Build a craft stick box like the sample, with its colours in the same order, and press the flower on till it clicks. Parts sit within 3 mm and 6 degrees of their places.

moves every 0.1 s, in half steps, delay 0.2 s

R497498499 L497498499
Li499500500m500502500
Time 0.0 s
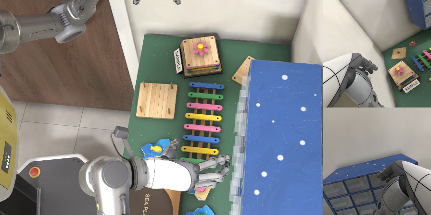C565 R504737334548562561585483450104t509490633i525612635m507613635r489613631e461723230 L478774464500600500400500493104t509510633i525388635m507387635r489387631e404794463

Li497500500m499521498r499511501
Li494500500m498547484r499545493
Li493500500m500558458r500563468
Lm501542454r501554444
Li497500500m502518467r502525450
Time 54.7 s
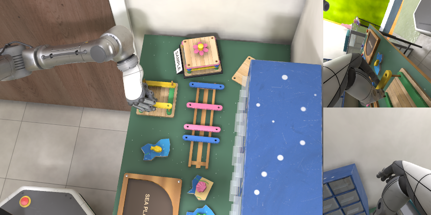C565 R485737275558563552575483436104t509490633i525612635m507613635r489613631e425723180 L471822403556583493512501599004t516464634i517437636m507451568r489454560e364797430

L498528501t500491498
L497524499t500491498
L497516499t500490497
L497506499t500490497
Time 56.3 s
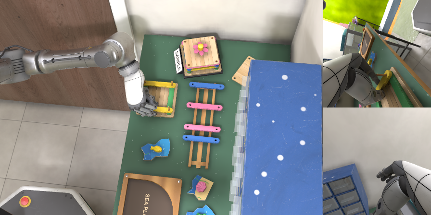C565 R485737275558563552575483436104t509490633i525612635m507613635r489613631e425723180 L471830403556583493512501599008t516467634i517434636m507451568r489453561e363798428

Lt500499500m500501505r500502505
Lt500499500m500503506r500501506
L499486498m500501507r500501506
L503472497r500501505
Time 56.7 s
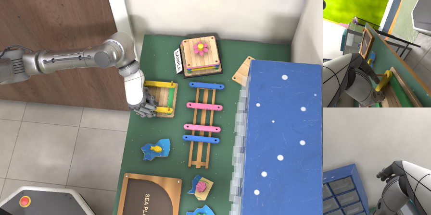C565 R485737275558563552575483436104t509490633i525612635m507613635r489613631e425723180 L471830403556583493512501599010t516468634i516431636m507453572r489455565e363798428

L514452488m500499505r500502504
L533442476m500500502e549496504
L558452455m500500502e576502491
L579472440m499500502r500500501e595508479
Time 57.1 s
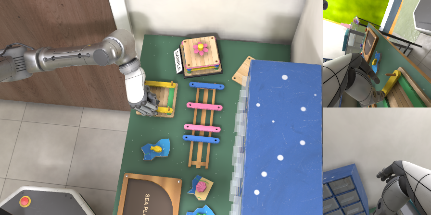C565 R485737275558562552575483436104t509490633i525612635m507613635r489613631e425723180 L474822400556582493512501599010t516468634i516431636m507453578r489457570e368797430

L591488431500502500500e605508471
L594494428e604506463
L590498429e599502458
L582502437e588500456
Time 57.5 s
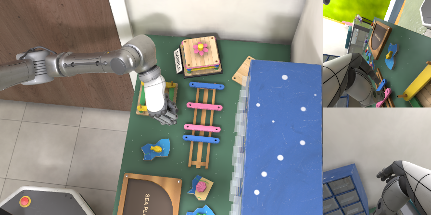C565 R485738275558563552575483436104t509490633i525612635m507613635r489613631e425723180 L492818387555583492513501599010t516468634i516431636m506453580r489457571e388799424

L561516454502500499500e562502462
L539530469
L517534484
L504528494
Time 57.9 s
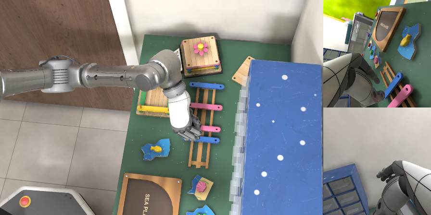C565 R485738275558563552575483436104t509490633i525612635m507613635r489613631e425723180 L505822377555583492513500599010t516468634i516431636m506453580r489457571e401799417

L497514499
hold
hold
L496508501
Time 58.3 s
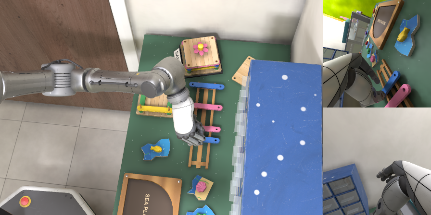C565 R485737275558562552575483436104t509490633i525612635m507613635r489613631e425723180 L506825377555583493513500599010t516468634i516431636m506453580r489457571e401800416

L495516504499502498500
L495520504i501500499
L496520501
L497516499
L499512498
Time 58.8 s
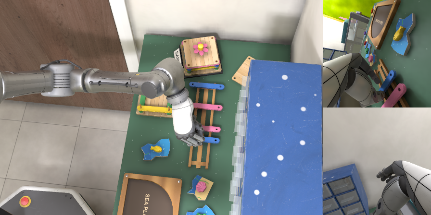C565 R485737275558563552575483436104t509490633i525612635m507613635r489613631e425723180 L506829377556583492514500599010t516468634i517431635m506453580r489457571e400800416

Li499500500
hold
hold
L498498501t501497500i500501500
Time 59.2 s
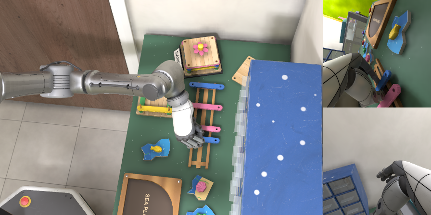C565 R485737275558563552575483436104t509490633i525612635m507613635r489613631e425723180 L506831377556583492514500599010t516468634i517431635m506453580r489457571e399801415

Lt501495500i500503500
hold
Lt501496500i500503500
Lt500501500i500499500
Lt500496499i500503499r500500499
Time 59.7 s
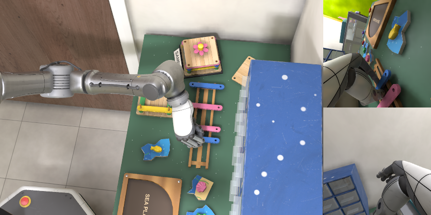C565 R485737275558563552575483436104t509490633i525612635m507613635r489613631e425723180 L506831377556583492514500599005t516464634i517433635m506453580r489457571e399801415

Lt501492498i501508498m501500497r500500497
Lt501492498
L497492499t500492498m500500496r500500497
L497480499t500492498i501508498m500500497r500500497
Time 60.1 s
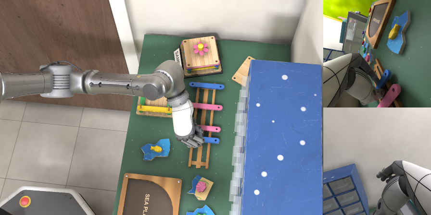C565 R485737275558563552575483436104t509490633i525612635m507613635r489613631e425723180 L506831377556583492514500599003t516462634i517434635m507453578r489457569e399801415

L498464501500498500500t500492498m500500497r500500497
L496448501500492500500t500492498m500500497r500500497
L493448505500482500500e497504497
L487460512500470500500t500492498m500500497r500499497e480516487
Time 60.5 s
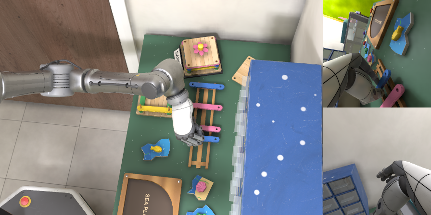C565 R485737275558563552575483436104t509490633i525612635m507613635r489613631e425723180 L506827377556583492513500599003t516462634i517435635m507453574r489457566e400800417

L484476519500462500500t500492498m500500497r500499497e467522481
L480488525500460500500t500492498m500500497e459524480
L477496529499460498500t500492498m500500497r500499498e460526475
L478500530499460498500t500492497m500499498e460528471
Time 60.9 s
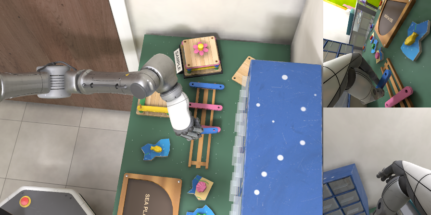C565 R485737275558562552575483436104t509490633i525612635m507613635r489613631e425723180 L504820381556583505491500600003t516462634i517435635m507453571r489456562e394803414

L478500530502458499500e464526465
L478498530502458499500t500492497m500499499r500498499e469524461
L478498530502460499500t500492498e472524457
L478500530500460500500t500492498
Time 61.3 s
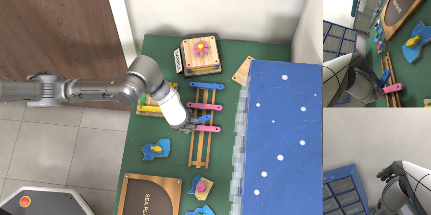C565 R485737275558563552575483436104t509490633i525612635m507613635r489613631e425723180 L499820388552583520463501593003t516462634i517435635m507452568r489455561e385809407

L480500530500458500500t500492498
L480498530500458500500t500492498
L478498530502460499500t500492498
L478498530502460499500t500492498
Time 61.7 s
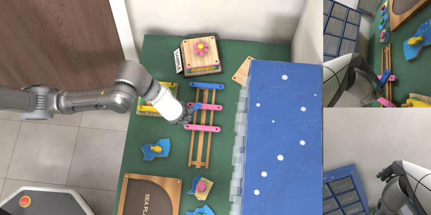C565 R485737275558563552575483436104t509490633i525612635m507613635r489613631e425723180 L495820395545583534438501579003t516462634i517435635m507452568r489453560e381813398

L480500532502458499500t500492498
L480500532502458499500t500492498e498508468
L480500532503460501500t500492498e498504484
L480498532501460502500t500492497e498500501
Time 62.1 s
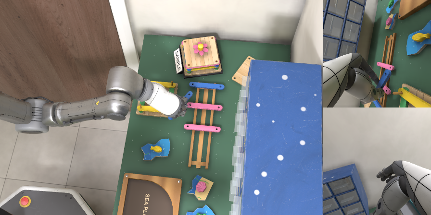C565 R485737274558562552575483436104t509490633i525612635m507613635r489613631e425723180 L490820402533583545418502558003t516462634i517435635m507452568r489453560e378816390

L482498531500458500500t500492497e503500501
L483498528500458500500t500492497e505498507
L487498522502464499500t500492498e508498503
L491498516502470499500t500492498e513500490
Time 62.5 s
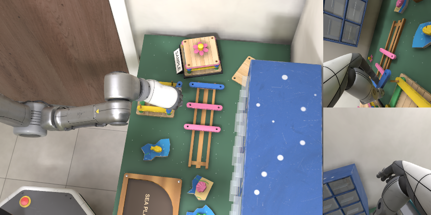C565 R485737275558562552575483436104t509490633i525612635m507613635r489613631e425723180 L486820408519583553405501532003t516462634i517435635m507452568r489453560e378816390

L495500509500478500500t499493498e515502483
Lt500492498
L498498501t499492498
Lt499492498
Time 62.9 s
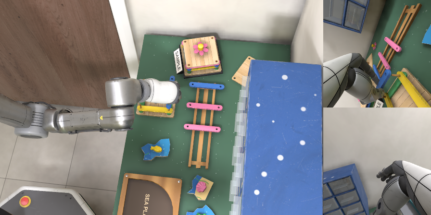C565 R485737274558562552575483436104t509490633i525612635m507613635r489613631e425723180 L484820412508583555401501513003t516462634i517435635m507452568r489453560e379816389

Lt499492498
Lt499492498
Lt499492498
L498504501502502499500t499492497
L496508500503504501500t499492497
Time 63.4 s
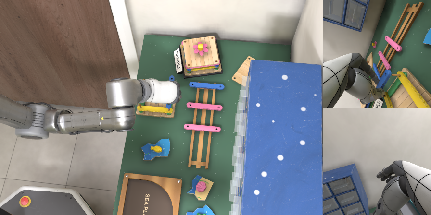C565 R485737274558562552575483436104t509490633i525612635m507613635r489613631e425723180 L484820412508583555401501513003t516462634i517435635m507452568r489453560e379816389

L496506500t499492497
L498502501t499493498
L500504500t499493498
L500508500t499493498
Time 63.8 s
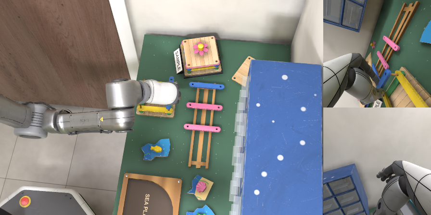C565 R485737274558562552575483436104t509490633i525612635m507613635r489613631e425723180 L484821412509582556401500515003t516462634i517435635m507452568r489453560e378816389

L497512499t499492498
L498516501t499492498
L498520501t499492498
L498522501t499492498
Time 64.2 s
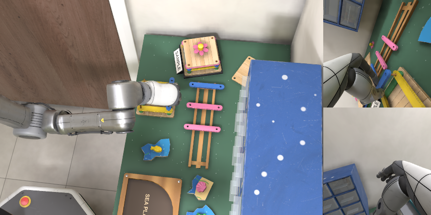C565 R485737274558562552575483436104t509490633i525612635m507613635r489613631e425723180 L484823411509582556401500515004t516462634i517435635m507452568r489453560e377816389

L498518501t499492498
L498512501t499492498
Lt499492498
Lt499492497
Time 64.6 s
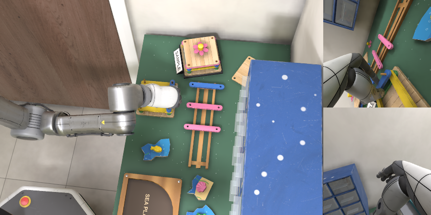C565 R485737274558562552575483436104t509490633i525612635m507613635r489613631e425723180 L484827412508582556401500515004t516462634i517435635m507452568r489453560e376816388

Lt499492497
Lt499492497
Lt499494498i501506498
Lt500498500i501502500
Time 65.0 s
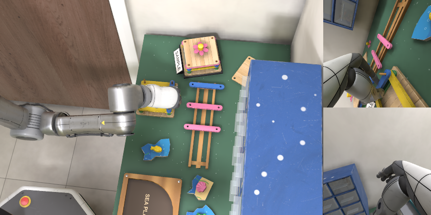C565 R485737274558562552575483436104t509490633i525612635m507613635r489613631e425723180 L484828412509582556401500515003t516462634i517435635m507452568r489453560e376816388

Lt500500501i500499500
Lt500501500
Li499499500
Lt500501500
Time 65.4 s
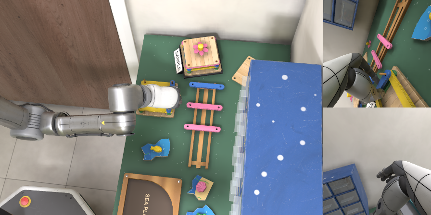C565 R485737274558562552575483436104t509490633i525612635m507613635r489613631e425723180 L484828412509582556401500515006t516464635i517433636m507452568r489453560e376816388

L498500501t500503500i500497500
Lt500502500
Lt500503500i500499500m500501503r500501503
Lm500500505r500503506
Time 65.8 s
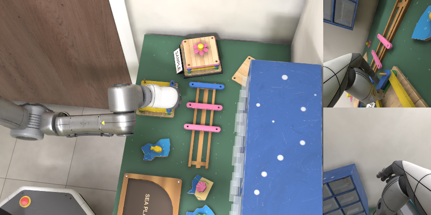C565 R485737274558562552575483436104t509490633i525612635m507613635r489613631e425723180 L484828412509582556401500515009t516466634i517431636m507452568r489453560e375816388

L497496499m500503506r500503507
L497486499m500501507r500502507
L500476500497498499500m499499505r500501505
L503468503495490498500m499499505e522496511
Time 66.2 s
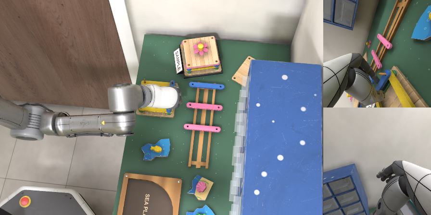C565 R485737274558562552575483436104t509490633i525612635m507613635r489613631e425723180 L484827411509582556401500515009t516468634i517431636m507454574r489456567e376816388

L506466504491482495500r500500502e530494516
L514474507488472492500m500500502e534496499
L521488509485466489500m500500501e538496491
L524496512484462487500m500500501e538494493
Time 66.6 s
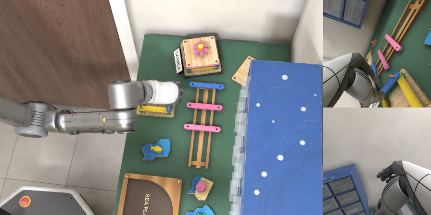C565 R485737275558562552575483436104t509490633i525612635m507613635r489613631e425723180 L485821412505585552400504503010t516468634i517431636m507453579r489457571e381816390

L527498513485462489500e539496491
L526498511485464489500e540492499
L526496511484464487500e540492499
L525496514486462486500e542492487
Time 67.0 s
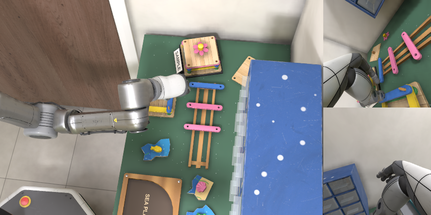C565 R485737274558562552575483436104t509490633i525612635m507613635r489613631e425723180 L491821414500590543404511476010t516468634i517431636m507453580r489457571e388814388

L527496513485464489500e543490489
L526496511485464489500e543486500
L525496514485464489500e543486496
L525498514485462489500e544488480
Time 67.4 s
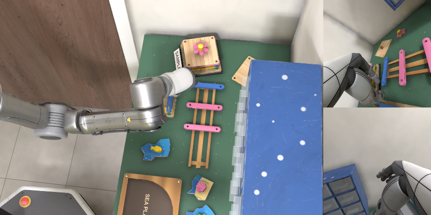C565 R485737274558562552575483436104t509490633i525612635m507613635r489613631e425723180 L496821416498595532414515450010t516468634i517431636m507453580r489457571e397812387

L526498511484464487500e543486489
L526498511486464486500e540484503
L523496514487464488500e542484498
L523496514485464489500e545482484
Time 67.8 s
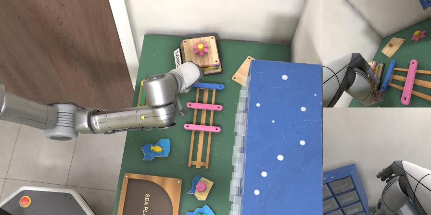C565 R485738274558563552575483436104t509490633i525612635m507613635r489613631e425723180 L502821418499598520432514428010t516468634i517431636m507453580r489457571e405810386

L524496512485462489500e546482481
L526498511484462487500e540478499
L524498512485464489500e539478506
L522496513485464489500e540478497
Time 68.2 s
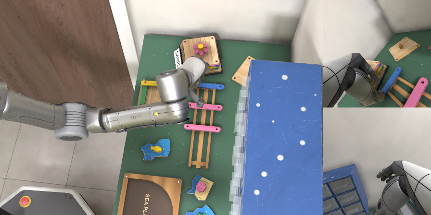C565 R485737274558562552575483436104t509490633i525612635m507613635r489613631e425723180 L508821420503600509454510412010t516468634i517431636m507453580r489457571e413806384

L520498511485464489500
L514508509487466488500
L509516505489472489500
L503520503493484494500
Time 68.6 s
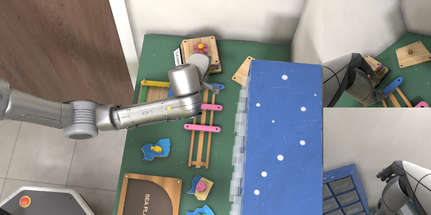C565 R485737274558563552575483436104t509490633i525612635m507613635r489613631e425723180 L512822423510600500479502402010t516468634i517431636m507453580r489457571e420802382

L499516503
L498510501500498500500
hold
hold
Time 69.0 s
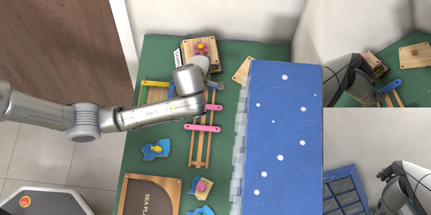C565 R485737275558562552575483436104t509490633i525612635m507613635r489613631e425723180 L513825423512599498486499401010t516468634i517431636m507453580r489457571e421802380

hold
L497506499
L499514498
L500520500502502499500e495502509
L498520501e493502516
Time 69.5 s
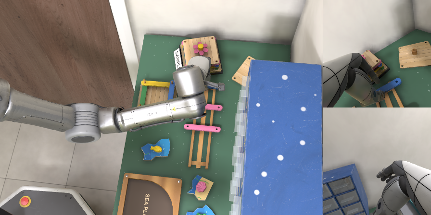C565 R485737274558562552575483436104t509490633i525612635m507613635r489613631e425723180 L513827423512599498487500401010t516468634i517431636m507453580r489457571e421802380

L496516501500500500500e494500517
L498510501e498498516
hold
hold
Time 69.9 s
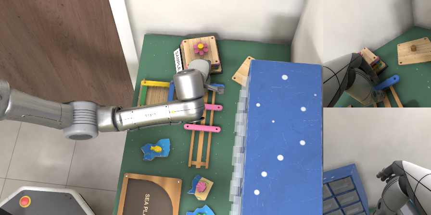C565 R485737275558562552575483436104t509490633i525612635m507613635r489613631e425723180 L513831423512599499486500401010t516468634i517431636m507453580r489457571e419803383

hold
Lt500498500i500503500
Lt501494500i500506500
hold
Lt501495500i501506500
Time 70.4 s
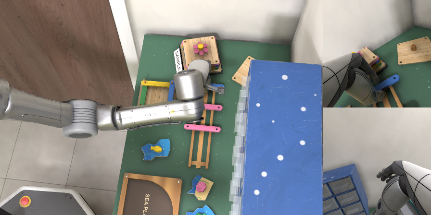C565 R485737274558562552575483436104t509490633i525612635m507613635r489613631e425723180 L513831423512599498486500401006t516466635i517433636m507453580r489457571e419803384

Lt500497499i501504499
Lt500493497i501508497m500500498r500500498
Lt501491497i501510496m500500496r500500497
L497488499t501489497i501510497r500500497
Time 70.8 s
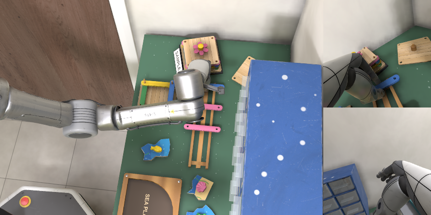C565 R485737274558562552575483436104t509490633i525612635m507613635r489613631e425723180 L513831423512599498486500401004t516464635i517436636m507453580r489457571e419803384

L497474499500504500500t501489497m500500497r500500497
L491454499500514500500t501490497m500500497r500500497
L480444499500524500500t501490497m500500497r500500497
L467452498500534500500
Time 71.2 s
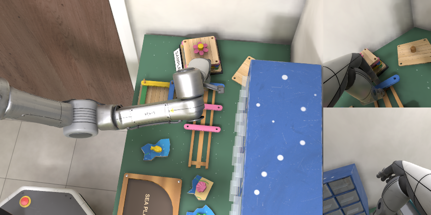C565 R485737274558563552575483436104t509490633i525612635m507613635r489613631e425723180 L513826423512599498482500402003t516464634i517436636m507453575r489457567e419803384

L457470496500540500500t501490498m500500497r500499497
L450486494500542500500
L448494493500542500500t501490498m500500497r500499497e435522532
L446498494498542501500t501490497m500500497
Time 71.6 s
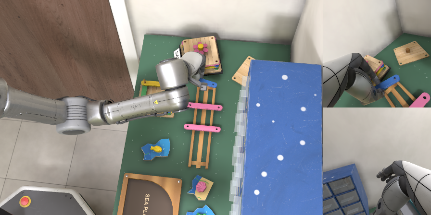C565 R485737275558562552575483437104t509490633i525612635m507613635r489613631e425723180 L505819422511599495457501410003t516464635i517436636m507453572r489456563e409807389

L446500494498542501500
L446500494498542501500t501490497m500499498r500499499
L446500494500542500500
L446498494500542500500
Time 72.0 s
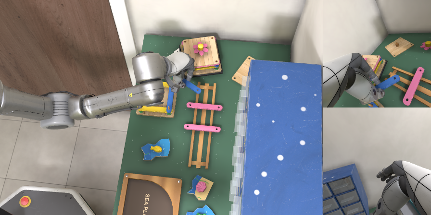C565 R485737275558562552575483437104t509490633i525612635m507613635r489613631e425723180 L494820420509599492432500426003t516463635i517436636m507452569r489455561e395811395

L446498494498542501500t501490497m500500499r500499499
L446498494498540501500
L446498494498540501500
L446500494498542501500
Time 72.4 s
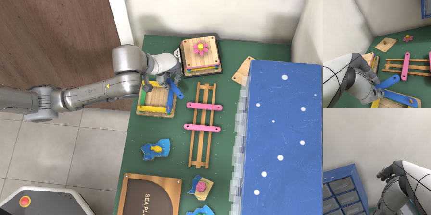C565 R485737275558562552575483437104t509490633i525612635m507613635r489613631e425723180 L483819419506599490414500449004t516463635i517436636m507452568r489454560e382812403

L448498493498542501500
L448498493498542501500
L448498495498542501500
L448500495498542501500
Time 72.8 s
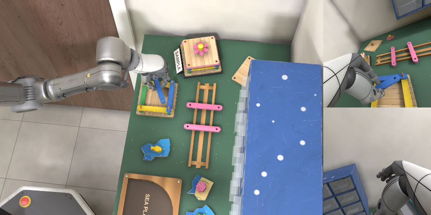C565 R485737275558562552575483437104t509490633i525612635m507613635r489613631e425723180 L472819417503599489403500477004t516463635i517436636m507452568r489454560e369809411

L455500494498540501500
L467498498500534500500
L480498497500528500500
L491498499498516501500
